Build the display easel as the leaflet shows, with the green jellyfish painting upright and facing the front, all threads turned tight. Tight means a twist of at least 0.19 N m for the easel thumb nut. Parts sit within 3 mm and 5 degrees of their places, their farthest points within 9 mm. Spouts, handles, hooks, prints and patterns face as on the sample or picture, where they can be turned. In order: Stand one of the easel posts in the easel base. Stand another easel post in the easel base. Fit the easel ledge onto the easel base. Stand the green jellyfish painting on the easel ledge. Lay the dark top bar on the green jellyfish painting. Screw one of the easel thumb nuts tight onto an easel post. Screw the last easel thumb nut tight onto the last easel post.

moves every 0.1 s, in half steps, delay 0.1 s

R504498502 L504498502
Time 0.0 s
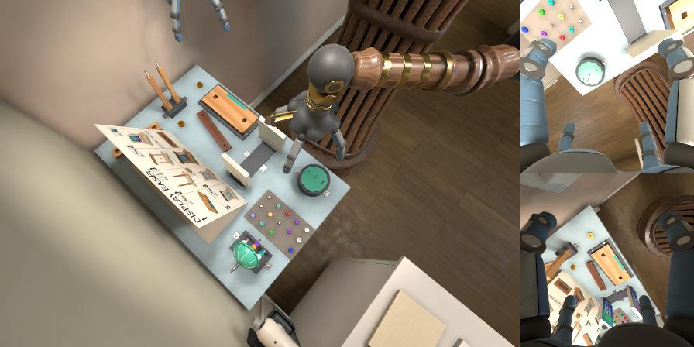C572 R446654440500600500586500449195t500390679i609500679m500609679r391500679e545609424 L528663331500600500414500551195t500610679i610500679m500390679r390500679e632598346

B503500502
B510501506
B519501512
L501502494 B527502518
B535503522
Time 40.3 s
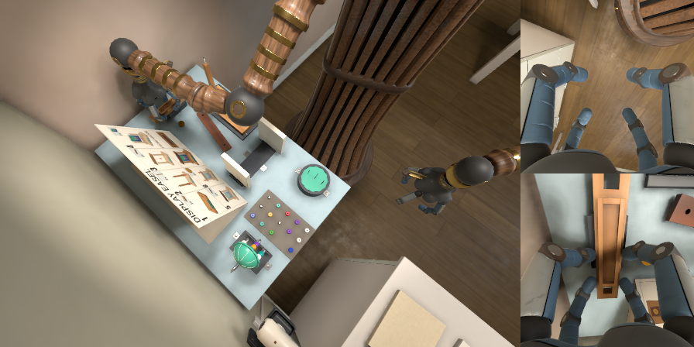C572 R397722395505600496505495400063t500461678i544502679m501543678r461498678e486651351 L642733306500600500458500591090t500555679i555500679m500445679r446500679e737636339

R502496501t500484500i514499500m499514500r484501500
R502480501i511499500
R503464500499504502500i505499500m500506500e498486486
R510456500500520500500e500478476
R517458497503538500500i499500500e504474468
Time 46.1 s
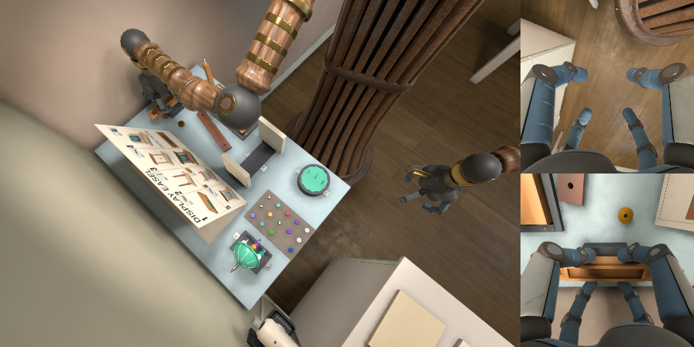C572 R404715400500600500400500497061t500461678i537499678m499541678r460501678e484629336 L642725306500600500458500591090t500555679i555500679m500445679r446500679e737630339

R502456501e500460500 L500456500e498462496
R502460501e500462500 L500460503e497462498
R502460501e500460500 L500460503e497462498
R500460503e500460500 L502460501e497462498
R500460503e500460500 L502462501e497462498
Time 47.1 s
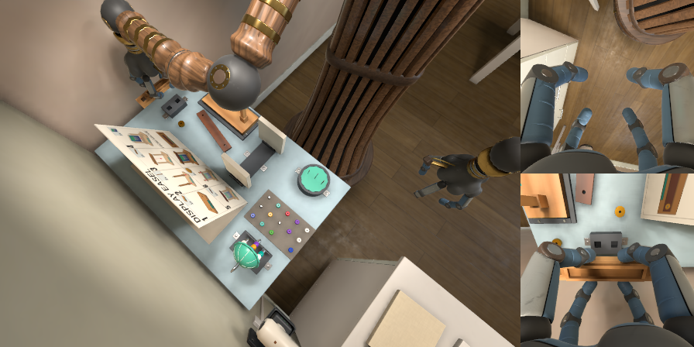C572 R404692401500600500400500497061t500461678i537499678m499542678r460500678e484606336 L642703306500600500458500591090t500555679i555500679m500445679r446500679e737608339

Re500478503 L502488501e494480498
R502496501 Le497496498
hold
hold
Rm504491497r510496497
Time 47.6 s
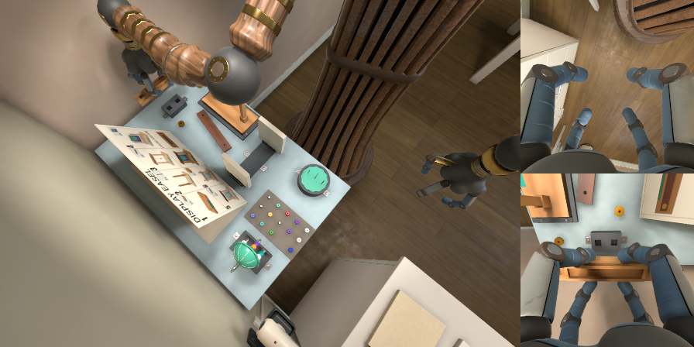C572 R404690401500600500400500497061t500461678i537499678m499542678r460500678e484602336 L642700306500600500458500591090t500555679i555500679m500445679r446500679e737603339

hold
R513486499500496500500
R528472496498488499500
R544458490498476499500
R558446488500464500500 L502498501
R571434485500450500500e567508472
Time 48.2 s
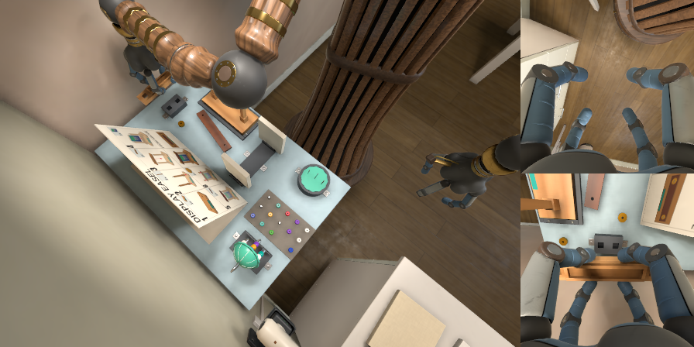C572 R410684399500600499401500487061t500461678i537499678m499541678r460500678e488602333 L642700306500600500458500591090t500555679i555500679m500445679r446500679e737603339

R577428482500438500500e575512475
R583432484501430498500e581522484
R587438489500424497500e581532494
R589446493500422497500i491505496m505491497r510496496e582540506
R591456497500422497500e585546515
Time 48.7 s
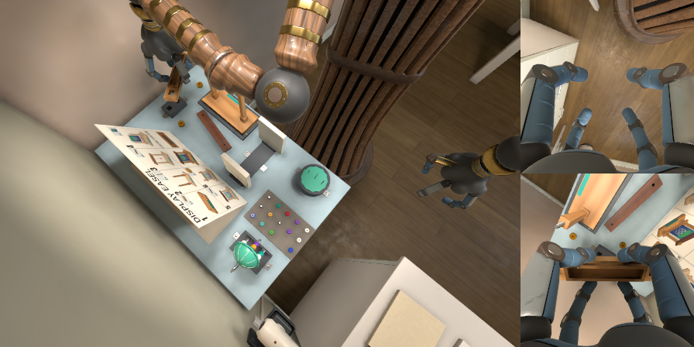C572 R433665394499600500431499428061t500461678i537499678m499541678r460500678e515610329 L642700305500600500458500591090t500555679i555500679m500445679r446500679e737603339

R594468504500424497500e579528508
R596478508500428497500e565484478
R590492509500436497500e554458460
R577508509500446497500e547454463
R551522508501462496500e531460468
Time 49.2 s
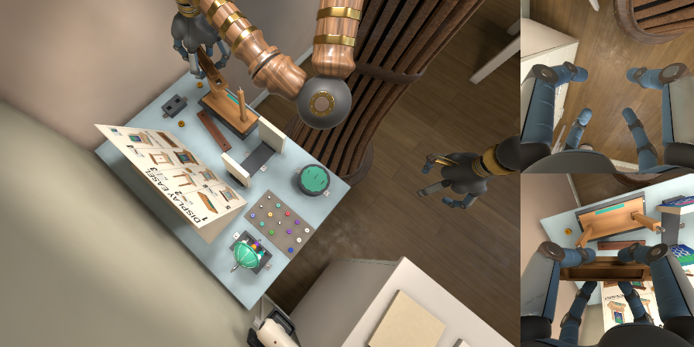C572 R458659395498600499490499401061t500461678i537499678m500541678r460500678e533607324 L642700306500600500458500591090t500555679i555500679m500445679r446500679e737603339

R526530504502480497500e519474481
R509524504e512492494
hold
hold
hold
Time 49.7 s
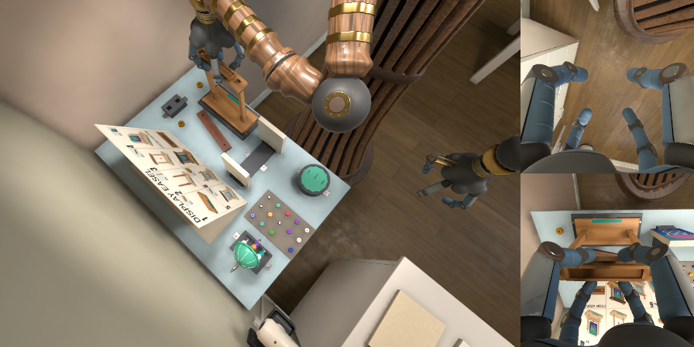C572 R464664396500600500503500400061t500461678i537499678m500541678r460500678e536604322 L642700305500600500458500591090t500555679i555500679m500445679r446500679e737603339

hold
hold
hold
R498502503
hold
R498500503
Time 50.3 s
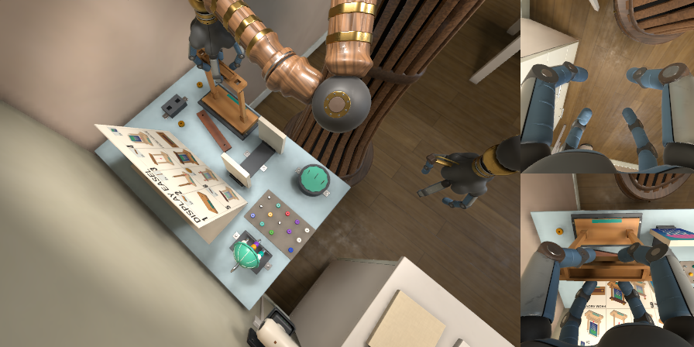C572 R464664395500600500503500400061t500461678i537499678m500541678r460500678e536604322 L642700305500600500458500591090t500555679i555500679m500445679r446500679e737603339

Rm506491497r509495497
R498498503498498499500
R499502502
R502514501500498500500
R504524501500498500500
R503528502500498500500
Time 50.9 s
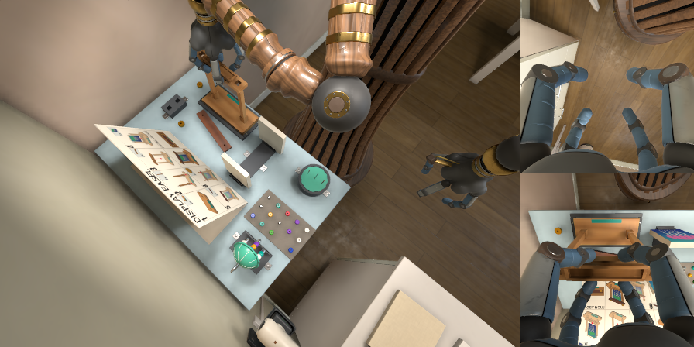C572 R464666395500600500505500400061t500461678i538499678m500542678r460500678e536605322 L642700305500600500458500591090t500555679i555500679m500445679r446500679e737603339

R500526503
R498524503
R498522503
R498518503e501496498
R500512503
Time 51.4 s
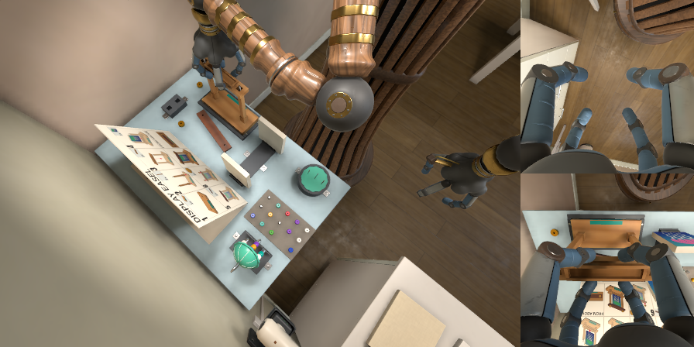C572 R464673395500600500505500400061t500461678i538499678m500542678r460500678e538607324 L642700305500600500458500591090t500555679i555500679m500445679r446500679e737603339

R499508502
R499502502i490506497
hold
hold
R499518504
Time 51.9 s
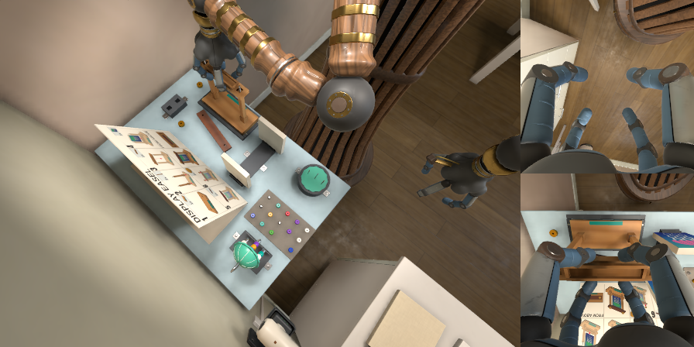C572 R464674395500600500505500400061t500461678i538499679m500542678r460500678e538606324 L642700305500600500458500591090t500555679i555500679m500445679r446500679e737603339

R498536506
R499546504
R499550504
R499552504e504508505
R498550503e501506506
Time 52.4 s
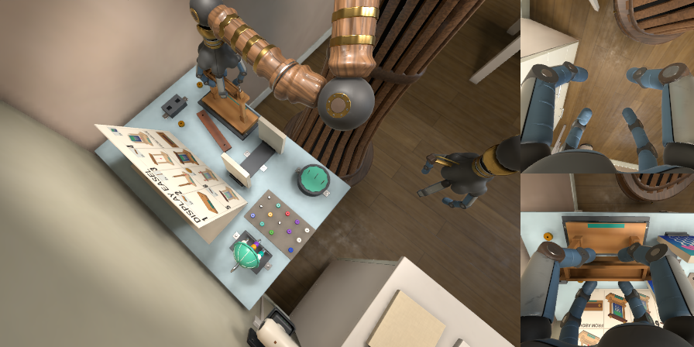C572 R464685396500600500505500400061t500461678i538499679m500542678r460500678e540609326 L642700305500600500458500591090t500555679i555500679m500445679r446500679e737603339

R499550502r509494496e504508508
R500550503e506510509
R500552503e504510508
R499552502
R499550502
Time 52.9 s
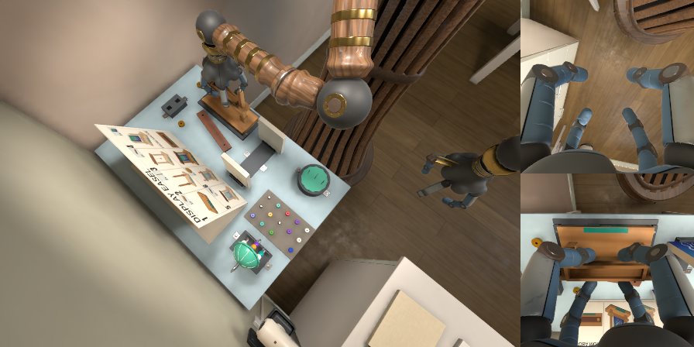C572 R464700396500600500505500400061t500461678i538499679m500542678r460500678e540612328 L642700305500600500458500591090t500555679i555500679m500445679r446500679e737603339

R499548502
R499544502
R499536502e498506506
R499528502e496502502
R499520502
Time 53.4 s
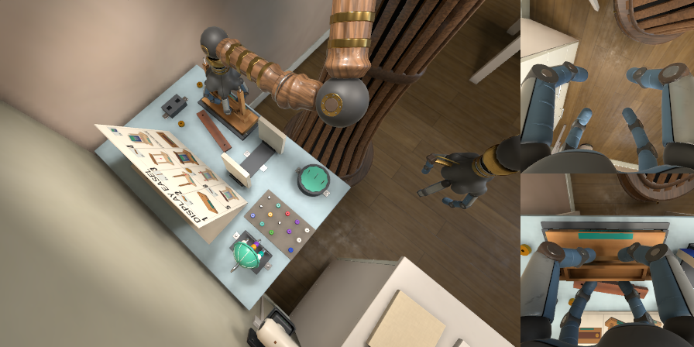C572 R464712396500600500505500400061t500461678i538499679m501542678r460500678e540615331 L642700305500600500458500591090t500555679i555500679m500445679r446500679e737603339

R499510502
hold
hold
Rt500503499i495503498m503495499r505497499
Rt500499500i499500500m500499500r501500500
Ri501500500m500501500r499500500
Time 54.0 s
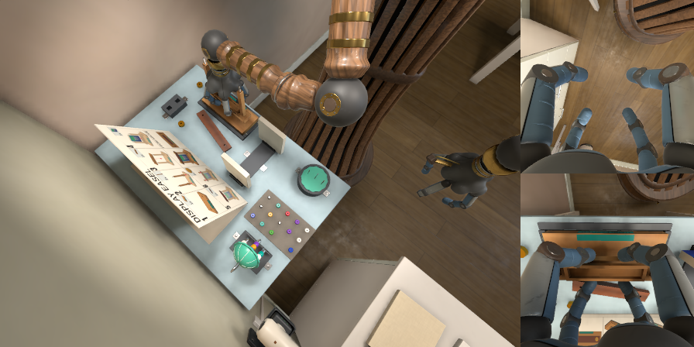C572 R464714396500600500505500400062t500460678i538499679m500542678r459500678e540616331 L642700305500600500458500591090t500555679i555500679m500445679r446500679e737603339

R499500502t500498500i502501500m501502500r498500500
Rt500498500i503501500m501503500
Rt500497500i503501500m501503500r497499500
Rt500496500i505501500m501504500r496499500
R498496503i503501500m500502500r498500500
R498480503i503501500
R500460503i504501500r499500500
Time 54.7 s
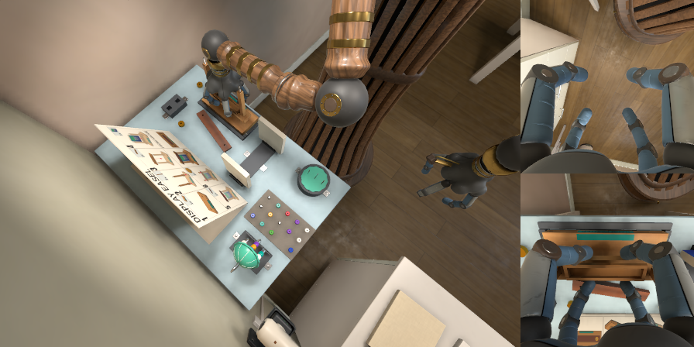C572 R464713396500600500505500400072t500455678i543499679m501546678r455500678e540616331 L642700305500600500458500591090t500555679i555500679m500445679r446500679e737603339

R500444503t500499500
R499438502m500501500r498500500e496482485
R499436502e495480484
R498434503e495482486
R498434503e494484488
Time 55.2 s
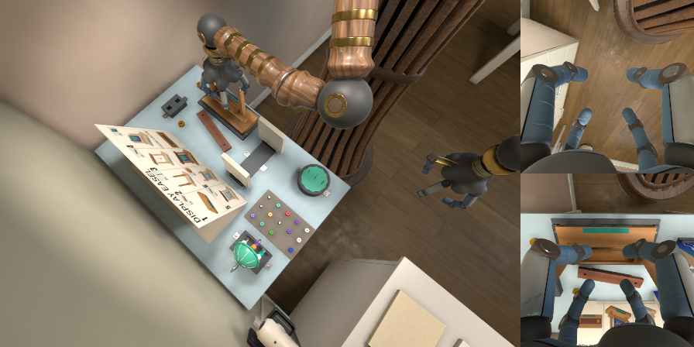C572 R464698396500600500505500400074t500453678i547500679m501547678r453500678e540612328 L642700305500600500458500591090t500555679i555500679m500445679r446500679e737603339

R500436503e494486491
R499436502e493486490
R496434499e491484489
R486430485t500499501r500500501e489478485
R478428466e493470480
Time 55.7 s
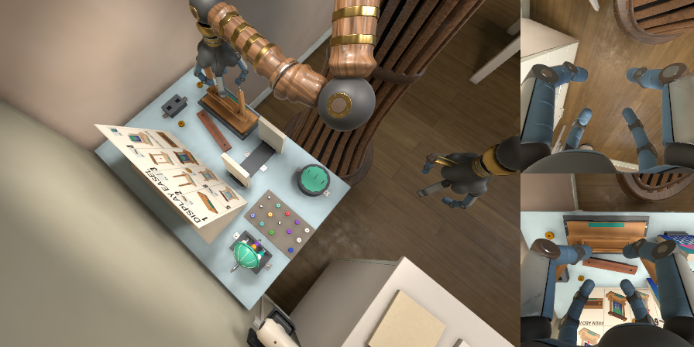C572 R464680395500600500505500400074t500453678i547500679m501547678r453500678e539608325 L642700305500600500458500591090t500555679i555500679m500445679r446500679e737603339

R473436438e506458472
R475448412e525448469
R492472395e553444472
R510494388
R525510387
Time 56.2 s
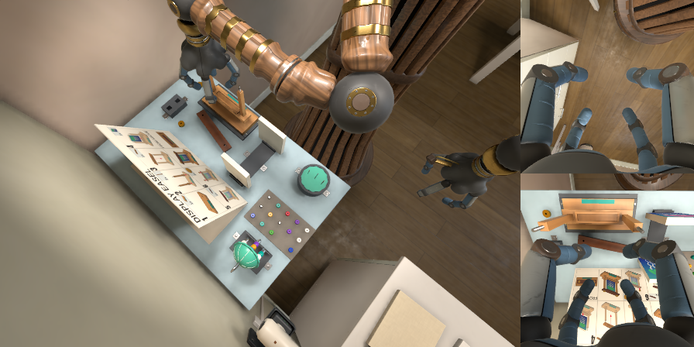C572 R459665376500600500505500400075t500452679i547500679m501547678r453500679e544596317 L642700305500600500458500591090t500555679i555500679m500445679r446500679e737603339

R531518389
R533524390e576460498
R533526393e567460499
R533530393497502500500
R534534396
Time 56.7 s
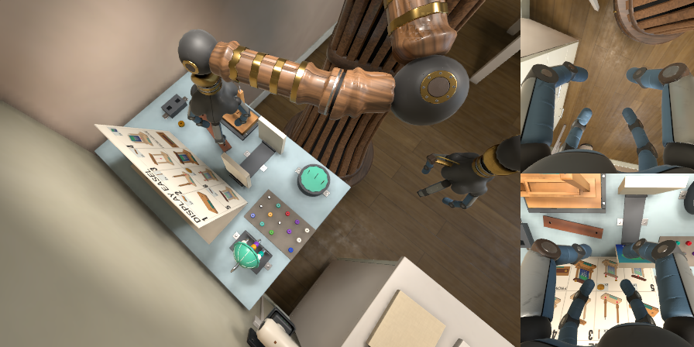C572 R468670345500600500505500400075t500452679i547500679m501547678r453500679e566585316 L642700305500600500458500591090t500555679i555500679m500445679r446500679e737603339

R529540412
R524546433e521498508
R513546462e508506506
R503538485e501512506
R500524500
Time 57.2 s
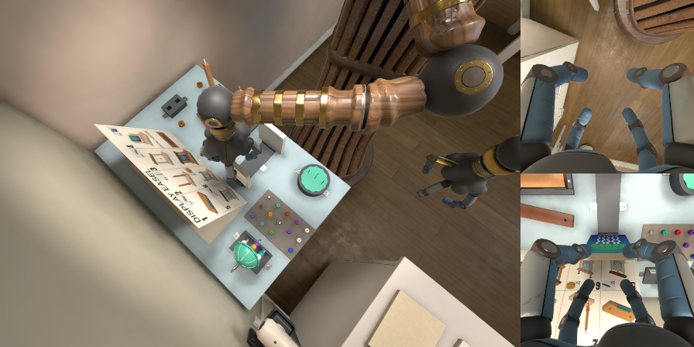C572 R475681323500600500504500400075t500452679i547500679m501547678r453500679e574584319 L642700305500600500458500591090t500555679i555500679m500445679r446500679e737603339

hold
hold
R498498503500500500500
hold
R498502503t500503500i498500500m499498501r504500500
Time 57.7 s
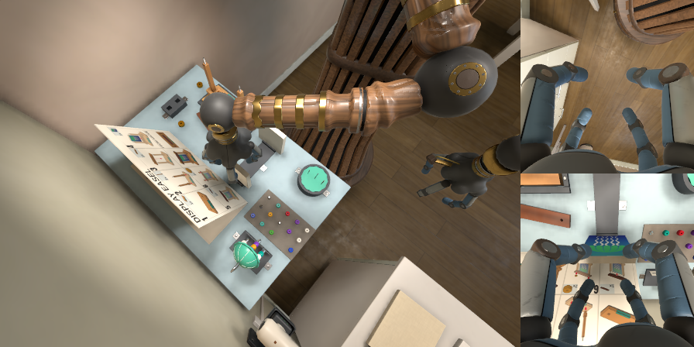C572 R475685323500600500504500400075t500452679i547500679m501547678r453500679e574585319 L642700306500600500458500591090t500555679i555500679m500445679r446500679e737603339

R499518502t500506500i495500500m499496501r506500500
R499536502
R499544504t500506500i495500500m500494500r505500500
R499544504t500501500i499500500m500498500r502500500
R499538502t500504499i495500499m500493498r507500498e492516504
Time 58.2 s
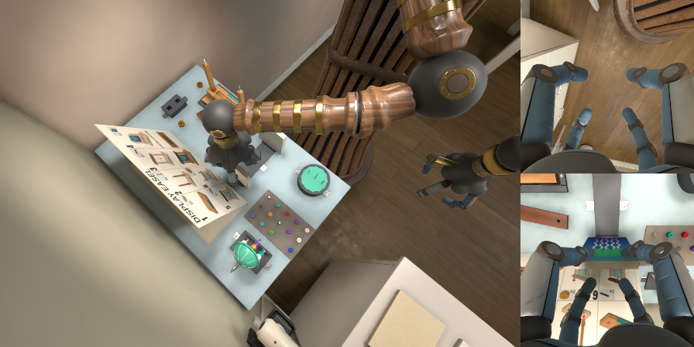C572 R475691323500600500504500400065t500459679i542500679m500543679r459500679e573589321 L642700305500600500458500591090t500555679i555500679m500445679r446500679e737603339

R499532502t500501500i498500500m500498500r501500500e493510502
R499518504t500503499i497500499m500496499r504500499
Rt500499500i500500501m500500501r498500500
hold
R499500502t500499500
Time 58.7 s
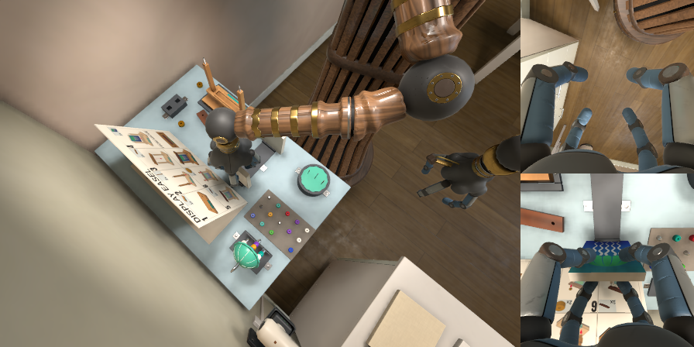C572 R475698323500600500504500400057t500462678i539500678m500538678r463500678e572592322 L642700305500600500458500591090t500555679i555500679m500445679r446500679e737603339

R499500502t500502501i497500500m500497500r502500501
Rt500504501i494500500m500494500r504500501
Rt500505500r504500500
Rt500506500i494500500m500494500r506500500
Rt500506500i494500500m500494500r506500500
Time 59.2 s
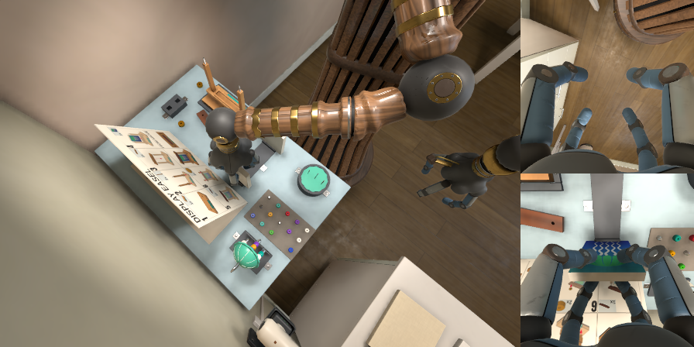C572 R475698323500600500504500400049t500465679i535500679m500534679r464500679e572592322 L642700305500600500458500591090t500555679i555500679m500445679r446500679e737603339

Rt500505500i494500500m500494500r505500500
Rt500506500i494500500m500494500r506500500
Rt500506500i494500500m500494500r506500500
Rt500506500i494500500m500494500r506500500
Rt500506499i494500499m500494499r506500499
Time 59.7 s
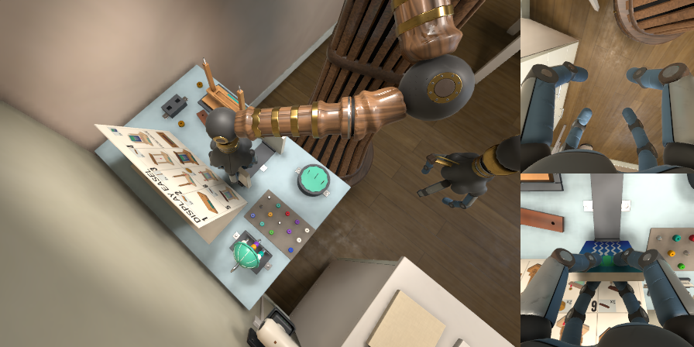C572 R475698323500600500504500400032t500474679i526500679m500526680r473500679e572592322 L642700305500600500458500591090t500555679i555500679m500445679r446500679e737603339

Rt500504499i493500499m500498499r506500499
Ri495500498m500495498r504500498
Rt500505497i491500495m501490495r508500495
Rt500508496i488500493m501485493r513500493
R499496502
R499480502t500508496i489501494m501488494r511499495
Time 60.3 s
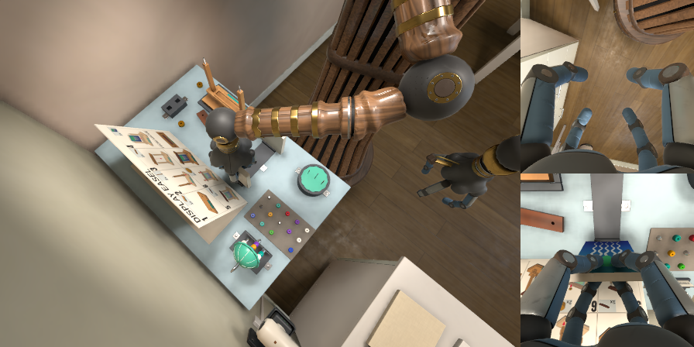C572 R475698323500600500504500400026t500477679i523499679m499523679r476500678e572592322 L642700305500600500458500591090t500555679i555500679m500445679r446500679e737603339

R499462504i489502494
R497452508
R494450515501500498500i489503495e499476487
R487452538502500497500e488482486
R476456564504500495500e472496487
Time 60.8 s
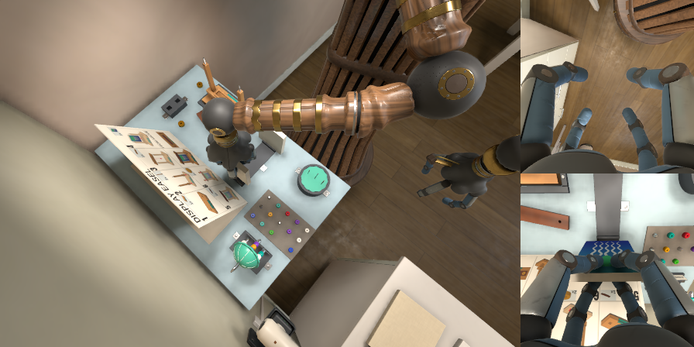C572 R475689324500600500504500400025t500477679i522499678m499522679r477501678e573588320 L642700305500600500458500591090t500555679i555500679m500445679r446500679e737603339

R465466589505500494500e454510489
R462476603506500492500e440520491
R460482609506500492500r510497495e432526495
R460484609506500492500e425530498
R463486609506500492500e422532502
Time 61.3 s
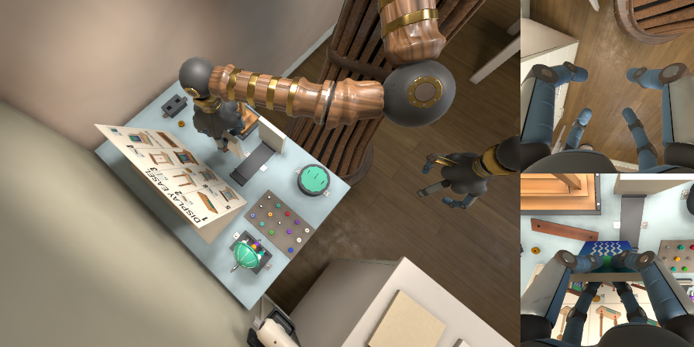C572 R466680347506600504505504400025t500477679i522499679m499522679r477501678e560591317 L642700305500600500458500591090t500555679i555500679m500445679r446500679e737603339

R463486609506500492500e421536507
R466488611506500492500e417536512
R472490610506500492500e421538517
R483492601505500494500e439534520
R497494589505500496500e456530520
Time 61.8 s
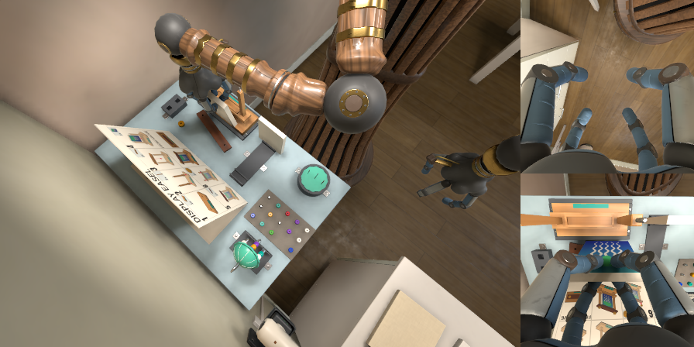C572 R457676377513599509505508400025t500477679i522499679m499522679r477500678e538601320 L642700305500600500458500591090t500555679i555500679m500445679r446500679e737603339

R511498567504500498500i489503494m503488494e479522515
R515500543e495514511
R511500523
R503500510501500498500 L499500502
hold
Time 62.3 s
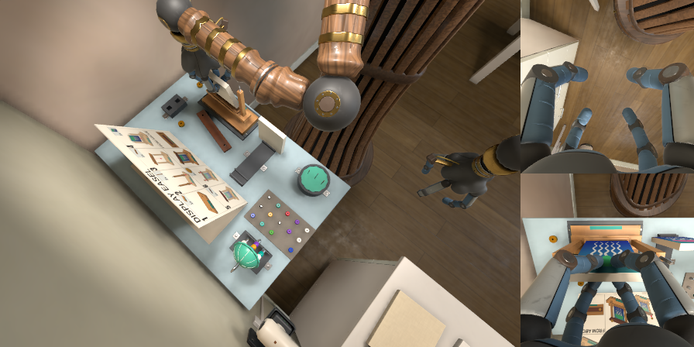C572 R459676392515598511505510401025t500477679i522499678m499522679r477500678e532606324 L642700306500600500458500591090t500555679i555500679m500445679r446500679e737603339

hold
R501510498502500501500
R504516498502502504500
R503514500i490504495r510496496
R502508501
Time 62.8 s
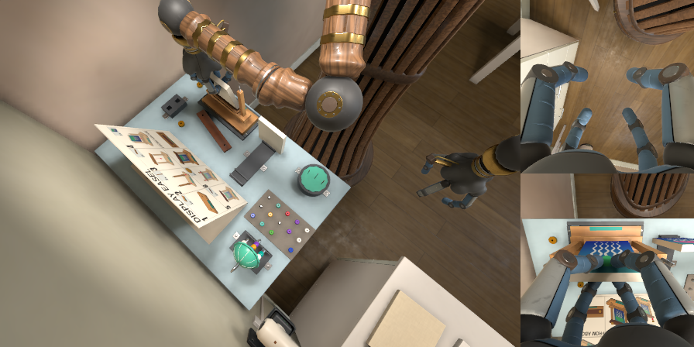C572 R459678392515598512505512401025t500477679i522499678m499522679r477500678e534606324 L642700305500600500458500591090t500555679i555500679m500445679r446500679e737603339

R498506503
R495502504502500501500
R497502500503500502500
R504502495504500505500
R504502495501500506500
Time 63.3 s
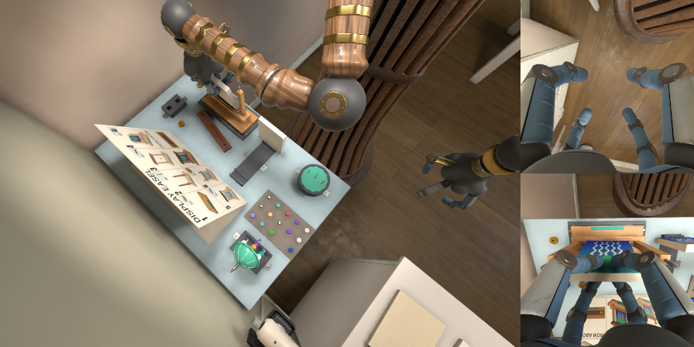C572 R459679392513598514504513401025t500477679i522500678m499522679r477500679e535607324 L642700305500600500458500591090t500555679i555500679m500445679r446500679e737603339

R503502500498500506500
R509502511491500509500
R516504522486500512500m504488494r510496495
R521504525482500514500
R520504524482500514500e507500500
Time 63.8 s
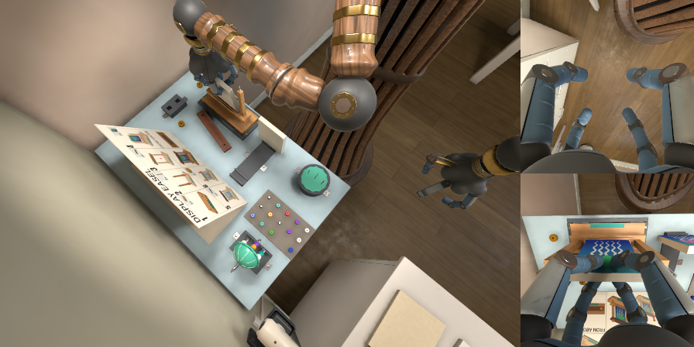C572 R462680393505599509503509400025t500477679i522499678m499522679r477500679e540607324 L642700305500600500458500591090t500555679i555500679m500445679r446500679e737603339

R511502515e501498498
R503502507498500503500
R499502502500500500500
R499502502
hold
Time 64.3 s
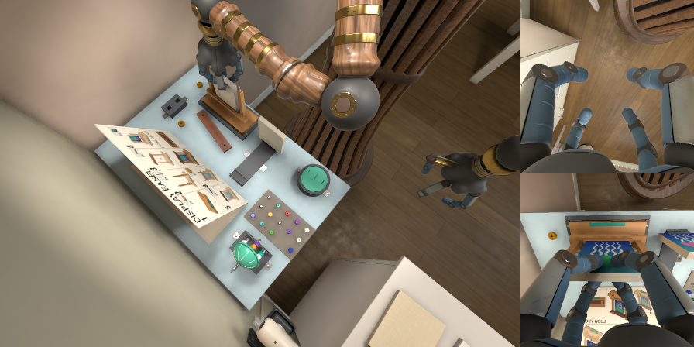C572 R464681395498600501503501400025t500477679i522499678m499522679r477500679e541607325 L642700305500600500458500591090t500555679i555500679m500445679r446500679e737603339

hold
Rt500504498i495502498m502494498r505498498
R500500503t500501500i499500500m500499500r501500500
Rt500499500i501500500m500501500r499500500
Rt500499500i502500500m500502500r499500500
Rt500498499i502501499m501502499r498500499
Rt500497500i503501500m501503500r497499500
Rt500491500i510501500m502511500r491499500
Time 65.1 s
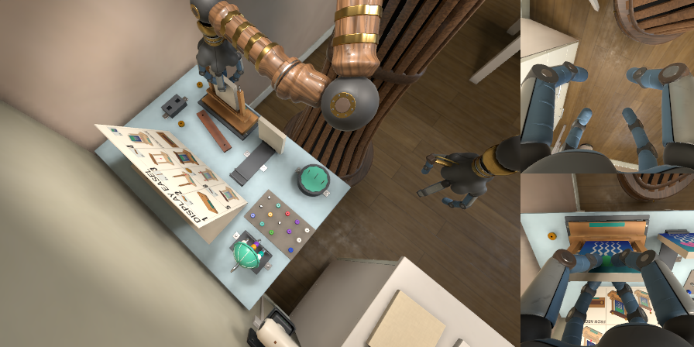C572 R464681395499600501503501400029t500475679i524499679m498524679r475500679e541607325 L642700305500600500458500591090t500555679i555500679m500445679r446500679e737603339

R498496503t500487500i514501500m501515500r486500500
R498480503t500484500i517501500m501518500r483500500
R498464503t500483500i518500501m500518500r482500500
R499450502t500485500i517500501m500516500r485500500
R497442500500502500500r490500500e488482486
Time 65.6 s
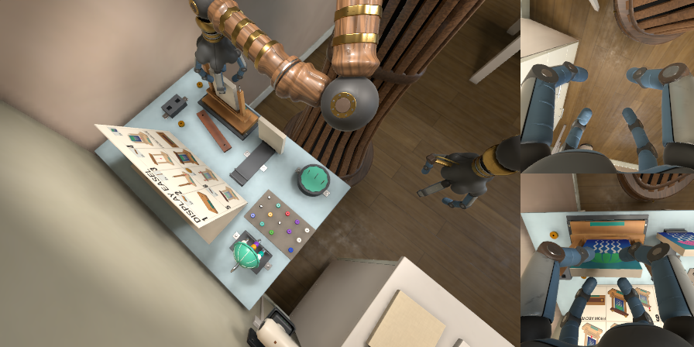C572 R464676395498600501503501400067t500456679i542500679m500543679r457500679e540607324 L642700305500600500458500591090t500555679i555500679m500445679r446500679e737603339

R487446488498516499500e478466476
R474458471498534499500e472448467
R462482447498554499500e479430458
R456508428500570500500e487418456
R459530423500576500500e491420461
